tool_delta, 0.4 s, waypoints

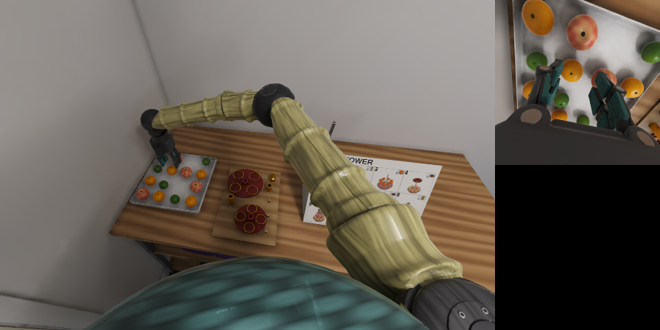R -353 724 637, 1 100 0, 99 -1 -16, 55. Base. Head -13 50. Camera 812, 0 76 65, 100 0 0

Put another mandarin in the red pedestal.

R496490501501500499500 B500500500
